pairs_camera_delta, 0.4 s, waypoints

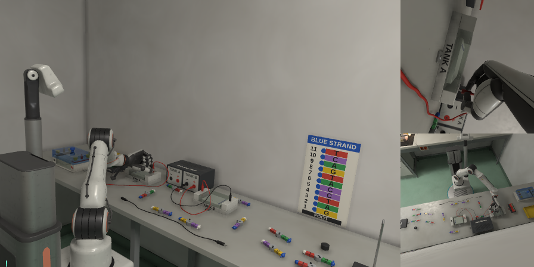R -279 221 1911, 90 40 16, -2 -33 94, 0, tips 24 53 154, 26 79 157, 9 64 90, -14 61 80, -31 59 72. Base. Camera 720, 7 -98 -21

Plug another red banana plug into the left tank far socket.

position x=-1 y=+6 z=+3 rotation rx=+0.0 ry=+0.1 rz=-0.2 grip=+1 thumb thumb_x=+5 thumb_y=+29 thumb_z=-17 index index_x=+6 index_y=-28 index_z=-20 middle middle_x=+0 middle_y=+0 middle_z=-1 ring ring_x=+0 ring_y=+0 ring_z=-1 little little_x=+0 little_y=+0 little_z=+0 | base forward=+0 left=+0 turn_left=+0.0
